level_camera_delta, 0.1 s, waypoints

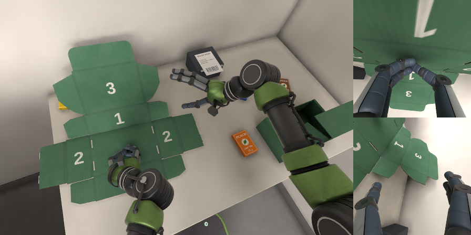R 47 492 356, -92 32 24, -29 -95 14, 126, tips 0 -75 145, 12 74 147, -12 74 146. L -129 615 194, -17 69 70, -96 3 -27, 0, tips 0 6 142, 12 -2 141, -12 -6 146. Base. Camera 636, 6 88 47, 100 -6 0

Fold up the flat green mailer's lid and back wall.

R486490535501497501500t500501500i500500500m500500500 L497510499498500500500t500502501i500495505m500500500 B500500500
